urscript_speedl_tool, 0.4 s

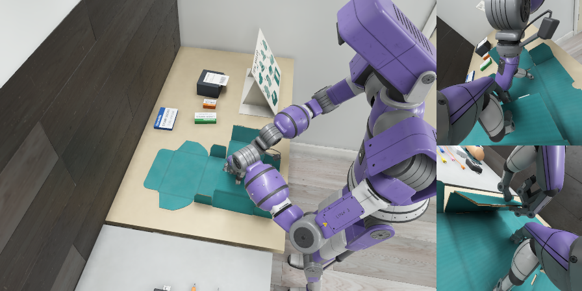R 107 1131 817, -3 100 -1, -96 -3 -28, 96, tips 15 -10 123, 21 106 124, 4 105 125, -12 107 122. L 82 1053 739, -11 98 -19, 11 -18 -98, 0, tips 16 -35 104, 19 -56 111, 6 -44 63, -10 -42 57. Base. Camera 1147, 1 76 65, 100 -1 0

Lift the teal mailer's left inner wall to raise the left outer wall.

speedl(in_tool([0.000, 0.000, 0.000, 0.00, 0.00, 0.00]), a=5) # right
rq_move(0) # right
set_thumb([-0.001, -0.002, -0.001]) # right
set_index([0.000, 0.000, 0.000]) # right
set_middle([0.000, 0.006, 0.000]) # right
set_ring([0.000, 0.000, 0.000]) # right
speedl(in_tool([0.000, 0.000, 0.000, -0.01, 0.00, 0.00]), a=5) # left
rq_move(226) # left
set_thumb([0.002, 0.019, 0.004]) # left
set_index([-0.003, -0.022, -0.003]) # left
set_middle([0.000, -0.001, 0.010]) # left
set_ring([0.000, 0.003, 0.008]) # left
set_base([0.000, 0.000, 0.000])
